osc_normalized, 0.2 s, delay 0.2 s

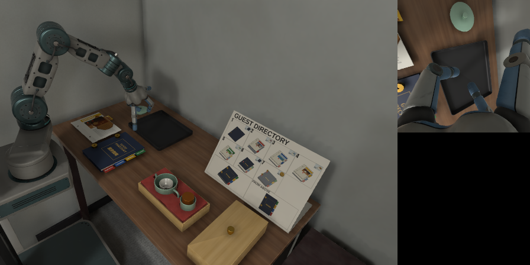R 602 125 905, 42 11 -90, 56 -81 16, 33, tips 0 -26 157, 124 0 138, 0 25 157, -124 0 138. Base. Camera -27 -922 1651, 57 58 -59, 75 -66 7

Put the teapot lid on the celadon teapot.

[0.121, 0.268, -0.036, -0.012, 0.147, -0.034, 0.60, 0.000, 0.000, 0.000, 0.000, 0.000, 0.000, 0.000, 0.000, 0.000, 0.000, 0.000, 0.000, 0.000, 0.000, 0.000]
